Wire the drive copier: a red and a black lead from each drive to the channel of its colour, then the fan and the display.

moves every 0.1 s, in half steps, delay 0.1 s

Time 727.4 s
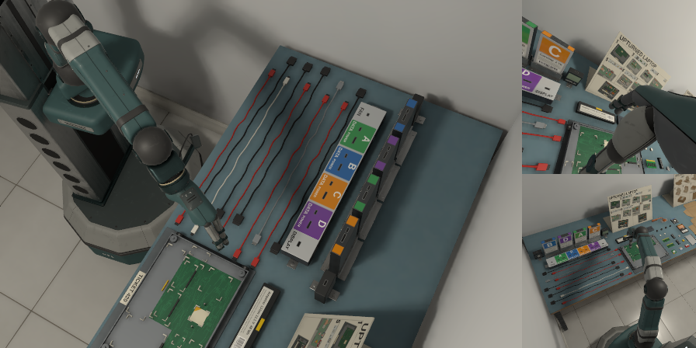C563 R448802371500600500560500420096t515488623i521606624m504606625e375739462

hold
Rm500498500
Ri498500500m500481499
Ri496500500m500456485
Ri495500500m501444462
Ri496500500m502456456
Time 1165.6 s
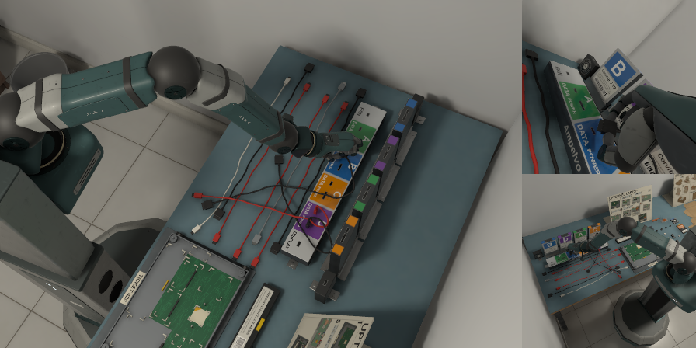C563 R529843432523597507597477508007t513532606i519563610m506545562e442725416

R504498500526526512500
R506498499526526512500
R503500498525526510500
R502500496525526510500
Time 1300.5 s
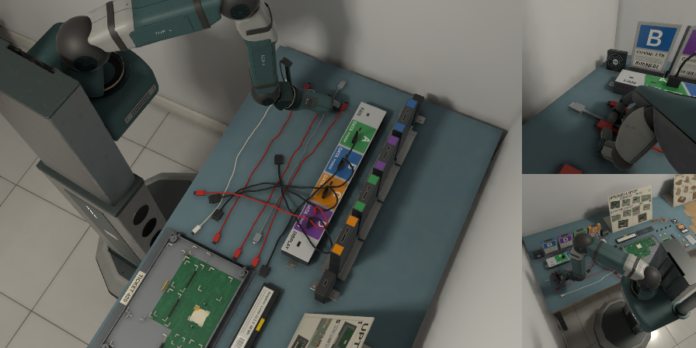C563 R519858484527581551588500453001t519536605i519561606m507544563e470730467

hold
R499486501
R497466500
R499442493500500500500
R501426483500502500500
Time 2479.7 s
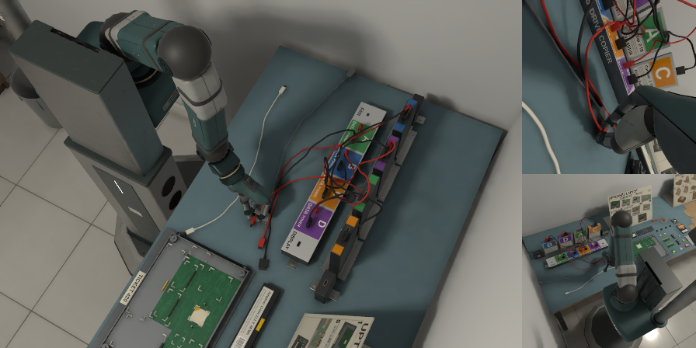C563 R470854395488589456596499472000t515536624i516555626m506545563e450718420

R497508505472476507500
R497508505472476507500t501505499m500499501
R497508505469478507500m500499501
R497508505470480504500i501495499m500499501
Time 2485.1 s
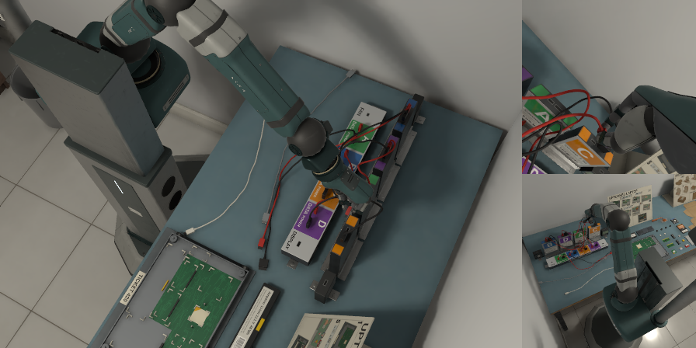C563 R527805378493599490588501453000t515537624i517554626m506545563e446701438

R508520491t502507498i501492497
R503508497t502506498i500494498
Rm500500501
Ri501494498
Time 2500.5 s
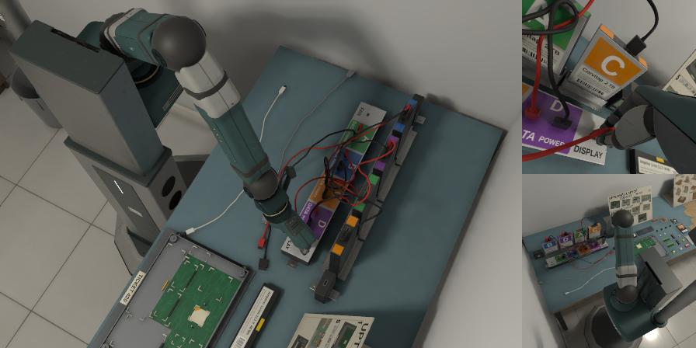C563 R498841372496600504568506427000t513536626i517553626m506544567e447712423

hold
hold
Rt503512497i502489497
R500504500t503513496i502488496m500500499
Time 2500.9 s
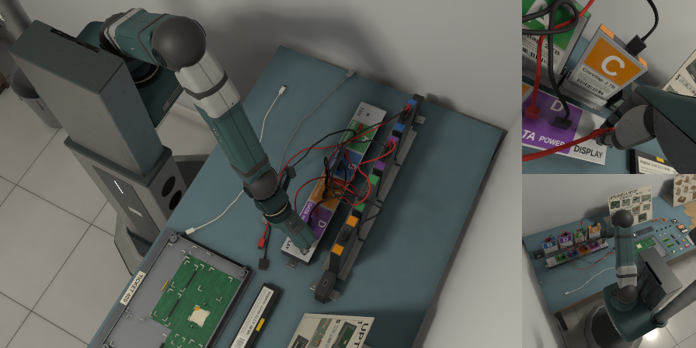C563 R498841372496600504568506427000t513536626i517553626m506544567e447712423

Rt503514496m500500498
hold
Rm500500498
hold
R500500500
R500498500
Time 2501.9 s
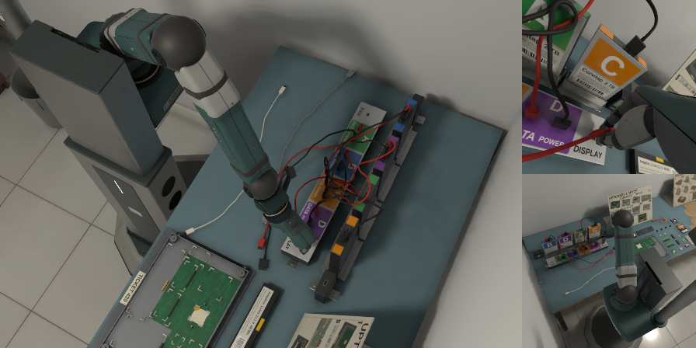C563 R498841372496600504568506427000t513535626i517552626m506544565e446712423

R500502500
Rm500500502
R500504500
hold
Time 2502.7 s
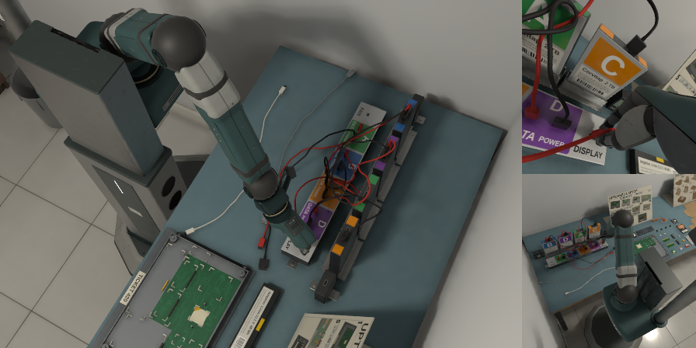C563 R498841372496600504568506427000t513535626i518552626m506544567e447712423

hold
Rt502513497
Ri501491497
Rt503515496i501490496m500500499
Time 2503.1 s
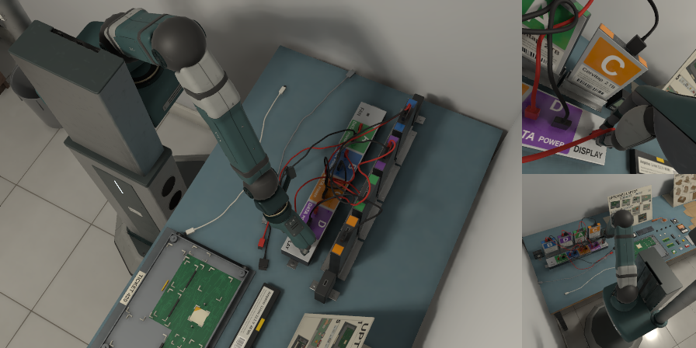C563 R498842372496600504568506427000t513535626i518552626m506544567e447712423

R498502501i501489496m500500498
R498500501
R500498500m500500498
R500496500t503514496i501491497
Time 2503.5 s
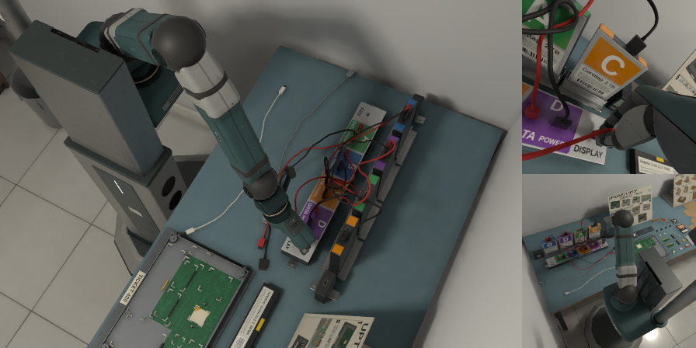C563 R498841372496600504568506427000t513534626i517551625m506544566e447712423

Rt503512497i501493498m500500501
hold
R502502499m500500502
R502504499m500500502
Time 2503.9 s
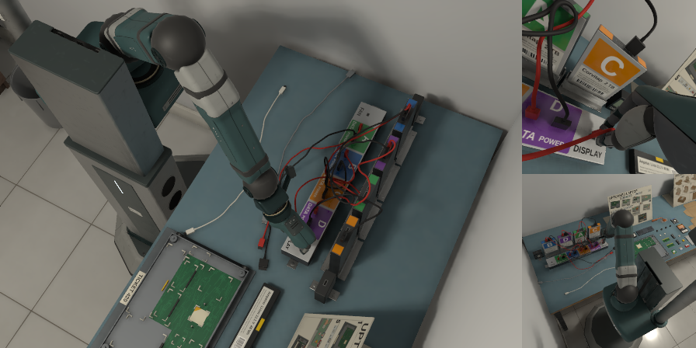C563 R498841372496600504568506427000t513534626i517552626m506544566e447712423

R500504500
hold
R500504500
hold
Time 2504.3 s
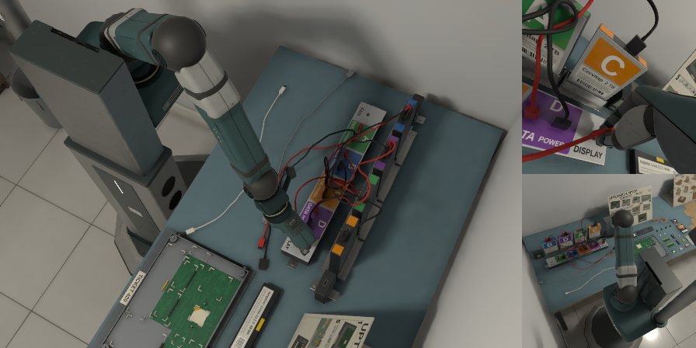C563 R498841372496600504568506427000t513535626i517552626m506544568e447712423

hold
R500500500t503513497i501490497
Rt503515496i501489496m500500499
R500498503496494501500t503516496i501488496m500500497
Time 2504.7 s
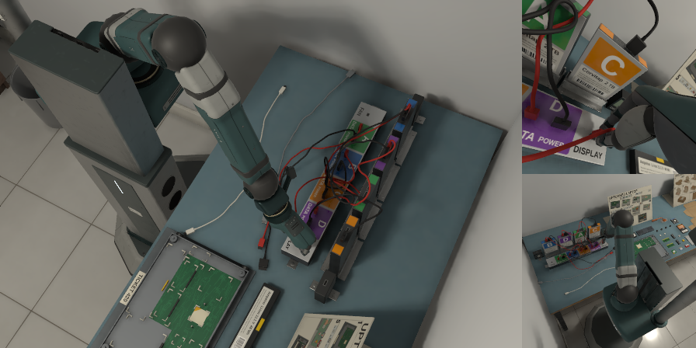C563 R498841372496600504568506427000t513535626i517552626m506544568e447712423

R498496504493490501500t503513497i501490497
R498494504490488500500t503511497i501491497m500500499
R497496505490488500500m500500501
R498498504493492501500m500500502
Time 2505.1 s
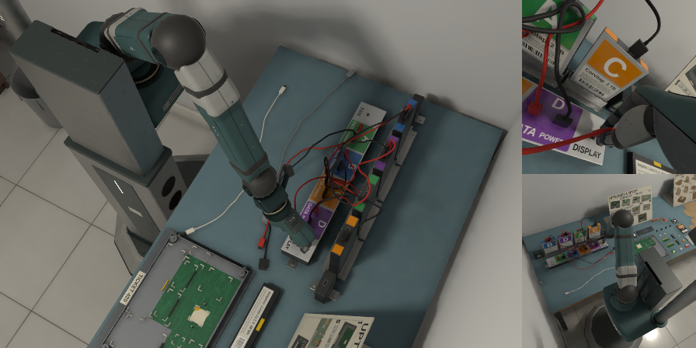C563 R498841373495600498573502431000t513535626i516553626m506544565e446711424

hold
hold
R500502503
R500504503
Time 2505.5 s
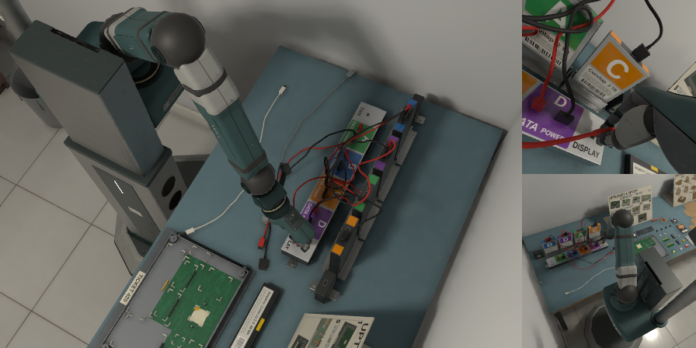C563 R497841373495600496574501433000t513535626i516553626m506544567e446711424

R500504500
R500504500
R500504500
R500506500
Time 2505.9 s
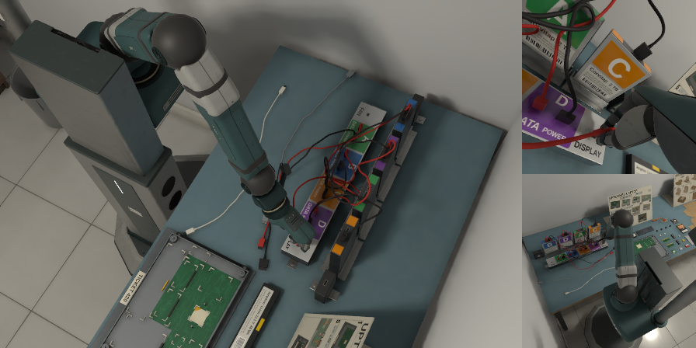C563 R497842373495600496574501433000t513535626i516553626m506544567e447712423

hold
hold
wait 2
R500502500
hold
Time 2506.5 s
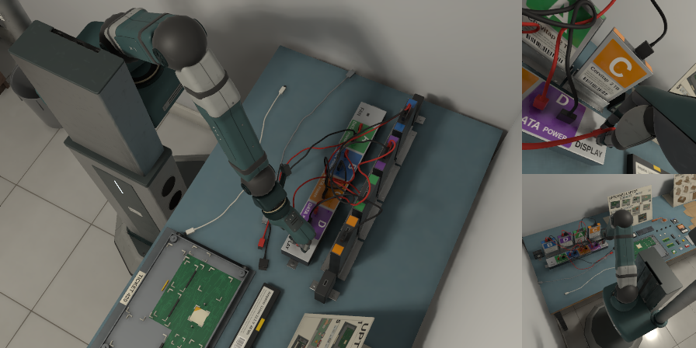C563 R497842373495600496574501433000t513535626i516553626m506544567e447712423

hold
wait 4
R501500502497494503500t503512497i502489497
R503500503494490502500
R501500504494490502500
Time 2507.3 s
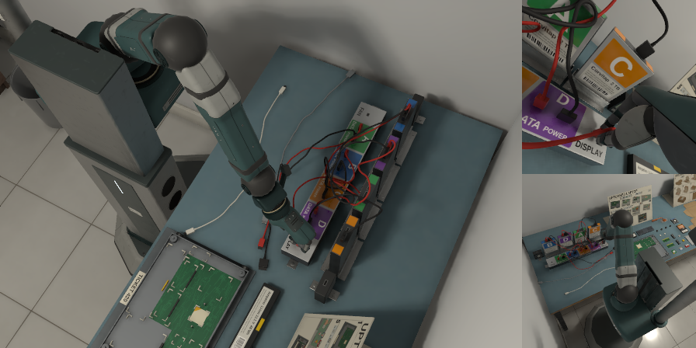C563 R498842373494600494576501435000t513535626i517553626m506544567e447712423

R501500504494492502500t503513497m500500499
R500500503500498500500
R499500498504506499500
R496500495506510498500
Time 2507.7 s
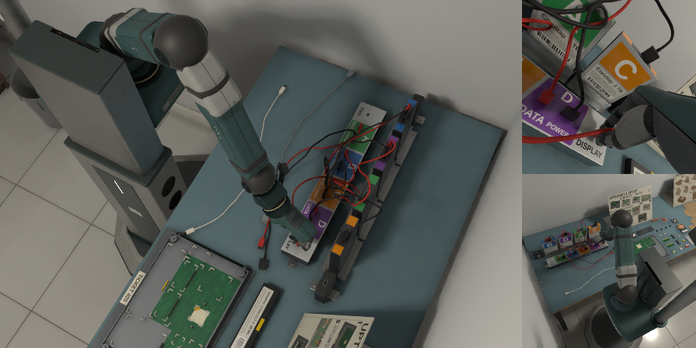C563 R498842374493599492578500437000t513535626i517552626m506544566e447712423

R497500497506510498500
R502500499502504499500
R503500500498496501500
R501500502497494503500
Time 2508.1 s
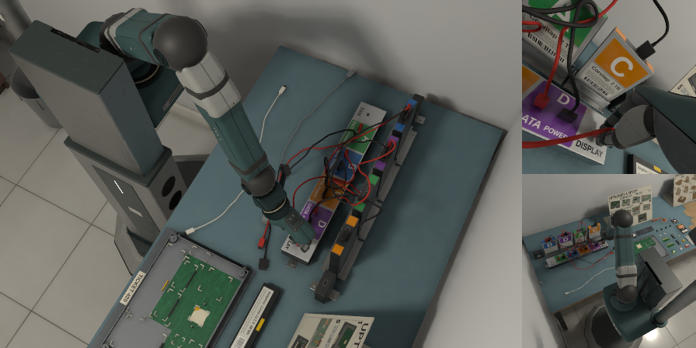C563 R498843373494600495575501434000t513535626i517552626m506544566e447712423

hold
hold
R501500502496494501500
R503500503493490503500
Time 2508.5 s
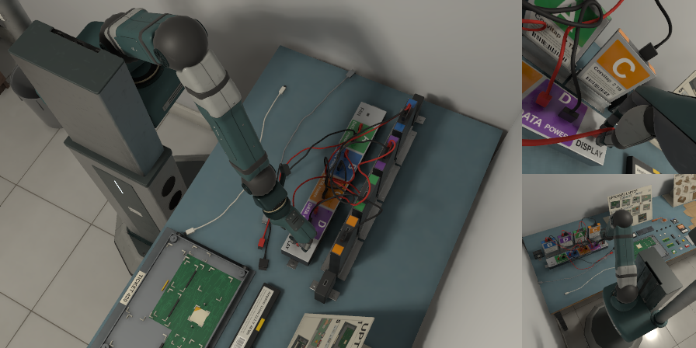C563 R498843373493600494577501436000t513535626i517552626m506544566e447712423

R503502503494490502500
R503502503496494501500
R500500500500500500500
R497500497504506499500
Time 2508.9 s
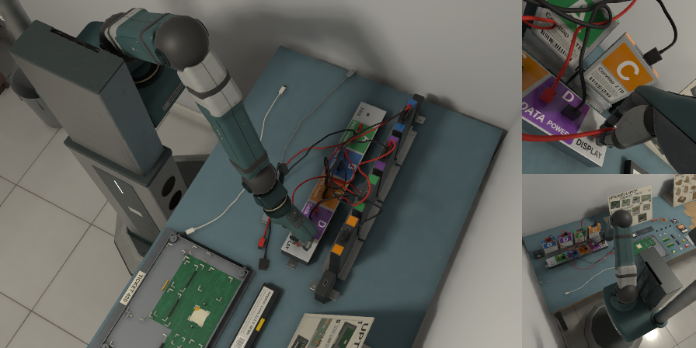C563 R498843374492599489580500441000t513535626i517552626m506544566e448713423

R499500496506508498500
R499502496505508496500
R500500497502504499500
R501500502498496501500
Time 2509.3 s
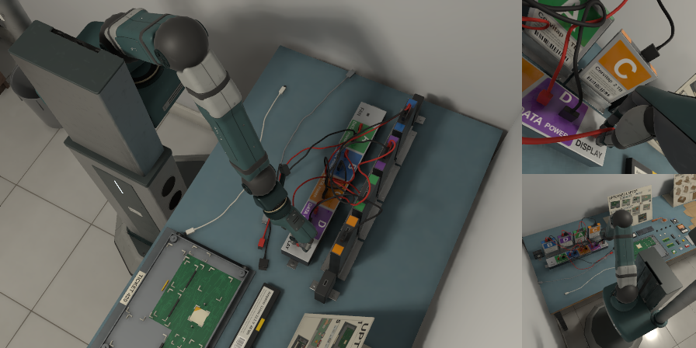C563 R498843373494600493577500436000t513535626i517552626m506544566e448713423

hold
R501502502497496500500
hold
hold
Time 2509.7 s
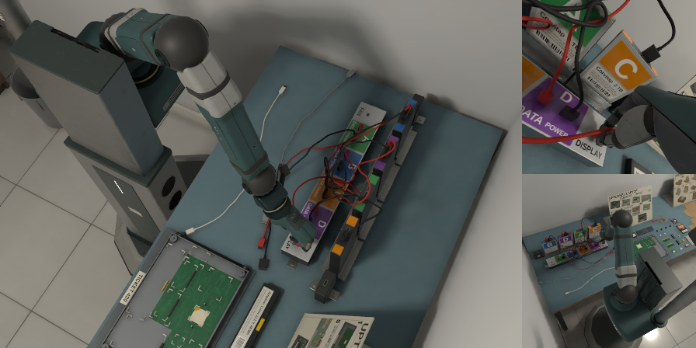C563 R498843373493599491579500439000t513534626i517552626m506544566e448713423

R501500502497496503500t503516496i501489496m500500499
R503500503495490504500t503514496i501490497
R503502503494490502500
R503502503494492502500
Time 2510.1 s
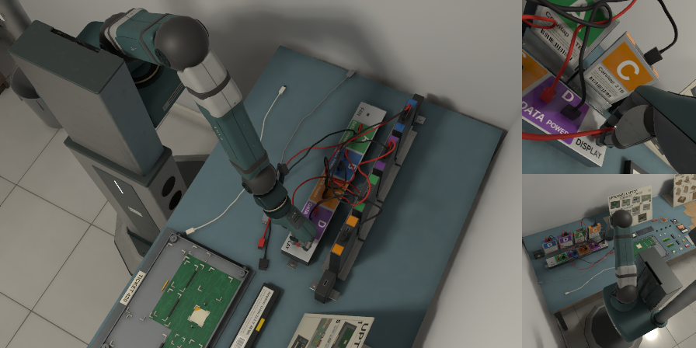C563 R498843373492599488582500442000t512534626i517552626m506544565e448713423

R500500500500500500500
R499500498504506499500t503515496i502488496
R499502496506510498500t503516495i502487495m500500499
R499502496505510496500t503513497i502490497
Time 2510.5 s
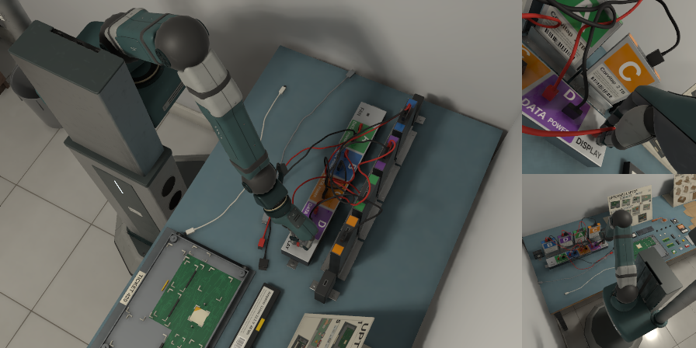C563 R498843373492599489581500442000t512535626i516552626m506544565e448713423

R500502497502504499500i502489496
R501502502498496501500t504515496i502488496
R501502502497494503500t504516495i502487495
R501502502t503517495i502486495m500501499
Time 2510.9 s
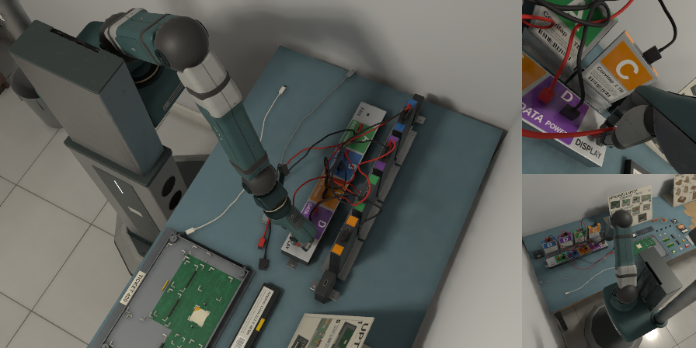C563 R498843373492599490580500441000t512535626i517552626m506544564e448713423

Rt504518494i503484494
Rt504519494i503483494
Rm500500499
hold
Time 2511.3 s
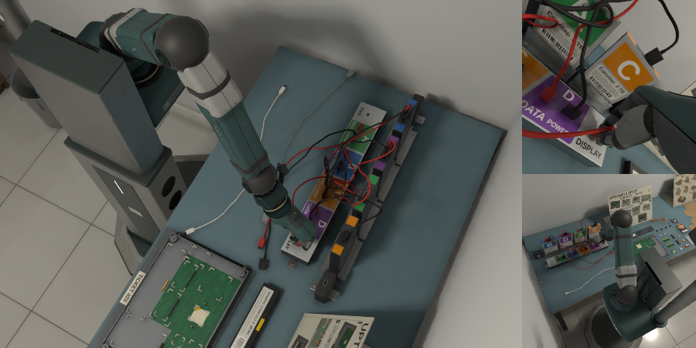C563 R498843373492599489581500441000t513535626i521551626m506545564e448713423

hold
R501500502t502515496i497489496
R501500502498498501500t501505499i499496499
R501500504495492504500t500499500i501501501
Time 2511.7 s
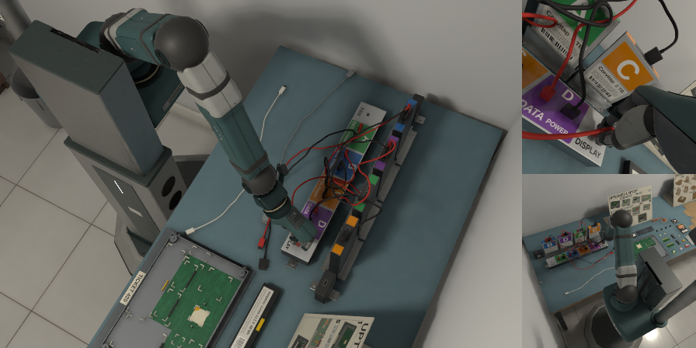C563 R498843373492599489581500441000t514535626i520551626m506545563e448713423

R499498508494488505500t501497500i503503501
R499500508492486506500t500495499i501504501
R501502507491486505500t501490498i498516500m500499505
R499500506490490500500t501493498i495517498m500500506
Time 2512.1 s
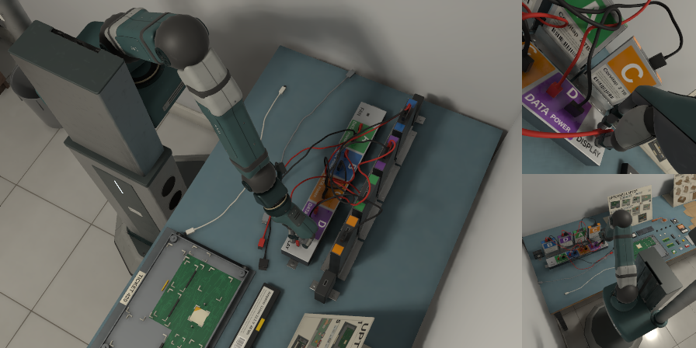C563 R498843374489598483586500449003t514531626i522553627m506545563e448712424

R499498506490494498500t501499499i495510498m500500507
Rt501504500i497502499m500500506
Ri498497500m500499505
R500500500t500503500i498497500m500499504
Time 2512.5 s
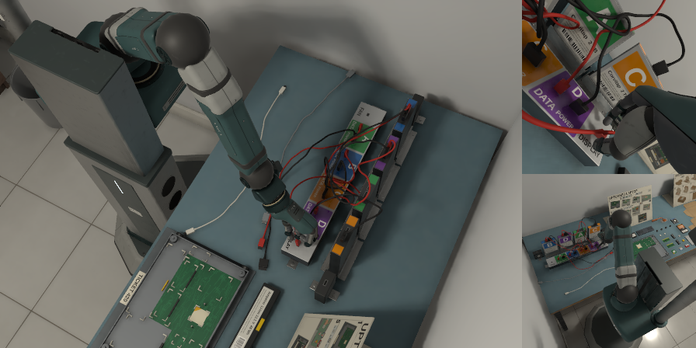C563 R498843375491597478588497452011t515528625i517566625m506544571e448712424

Rt500502500i499498500m500500502
R498500501499500498500i499499500
R497502503491500492500
R494504502486500486500
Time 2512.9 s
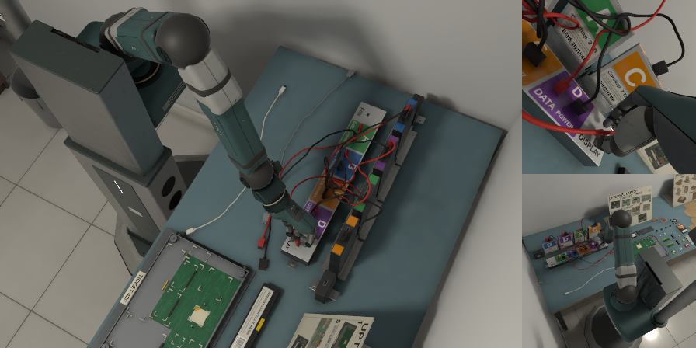C563 R498843375492597477588496452008t515531625i516563625m506544574e448712424

R494504502488500489500
hold
R500500500
Rt500506500i500496500
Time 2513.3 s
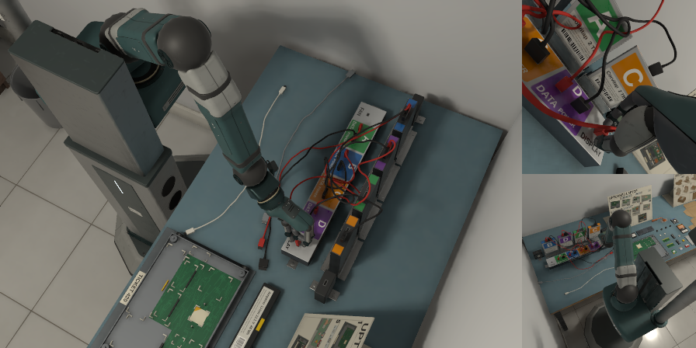C563 R497843375498595470587487453007t515531625i515563625m506544574e449713424

hold
Rt500506500i500495500
Rt500506499i501495500
Rt500501499i501495500
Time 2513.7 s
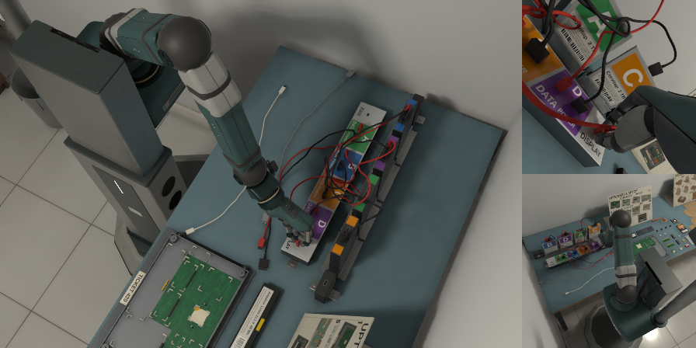C563 R497843375498595470587487453001t515536625i516559625m506544574e449713424

Ri501495500
Rt500504499i500497499
Rt501512497i501491496m500500498
Rt502518494i503485493m500500497
